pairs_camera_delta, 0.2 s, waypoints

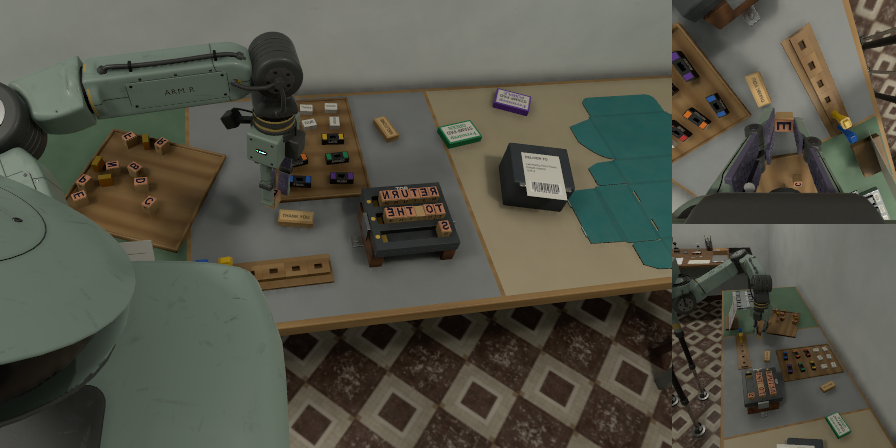R -108 -59 957, -10 64 76, -36 69 -63, 23. Base. Camera 865, 7 -60 -80

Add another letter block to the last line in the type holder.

position x=+68 y=+8 z=+0 rotation rx=-0.1 ry=-4.4 rz=-6.1 grip=-5
